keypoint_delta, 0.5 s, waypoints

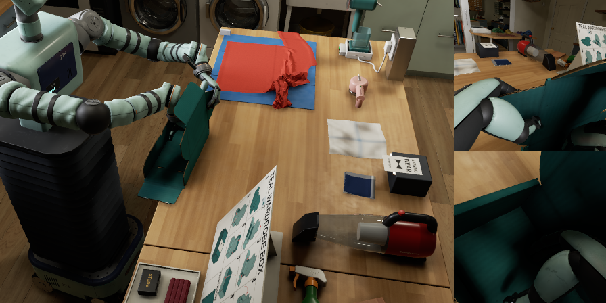R -141 1037 1199, -37 93 3, 93 37 -6, 63, tips 12 3 105, 19 80 105, 4 77 106. L -59 931 1269, -29 61 -73, -93 1 38, 0, tips 14 -39 101, 18 -49 103, 4 -51 105. Base. Camera 1966, 1 67 74, 100 -2 0

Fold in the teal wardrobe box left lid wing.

R500513500497495498486497500t500500500i500497500m499499500 L527499520486500508494500502t500501500i499499500m500499500 B500500500
